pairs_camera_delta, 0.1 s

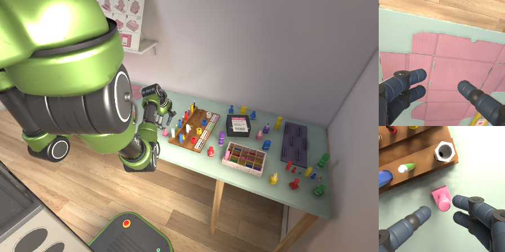R -133 -5 1080, -5 79 62, -65 45 -62, 27, tips 0 -22 145, 12 22 147, -12 21 147. L -528 -139 1055, -8 53 84, -94 -32 12, 39, tips 0 29 145, 12 -27 146, -12 -27 146. Base. Camera 792, -1 -74 -67

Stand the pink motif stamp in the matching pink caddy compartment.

R: position x=+0 y=+11 z=+8 rotation rx=-0.1 ry=+1.2 rz=+1.0 grip=+1 thumb thumb_x=+0 thumb_y=+0 thumb_z=+0 index index_x=+0 index_y=+0 index_z=+0 middle middle_x=+0 middle_y=+0 middle_z=+0 | L: position x=+0 y=+0 z=+0 rotation rx=+0.0 ry=-0.1 rz=+0.1 grip=+1 thumb thumb_x=+0 thumb_y=+0 thumb_z=+0 index index_x=+0 index_y=+0 index_z=+0 middle middle_x=+0 middle_y=+0 middle_z=+0
